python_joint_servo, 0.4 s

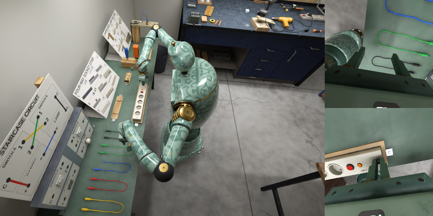R joints 122 47 -120 131 -115 83 57, 396 -191 62, 0 0 -100, 0 -100 0, 8. L joints 119 79 -110 129 122 -103 -8, 394 343 90, 0 0 -100, 100 1 0, 72. Torso joints 231. Base. Camera 219 722 1085, 0 -56 -83, -99 -8 6
right.servo_j([2.123, 0.818, -2.092, 2.286, -1.999, 1.447, 0.995])
right.gripper.move(0.008)
left.servo_j([2.080, 1.376, -1.920, 2.254, 2.124, -1.793, -0.132])
left.gripper.move(0.072)
torso.move(0.231)
base.move(0.000, 0.000, 0.000)

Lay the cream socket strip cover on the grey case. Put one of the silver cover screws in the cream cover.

right.servo_j([2.121, 0.820, -2.094, 2.289, -2.004, 1.445, 0.998])
right.gripper.move(0.023)
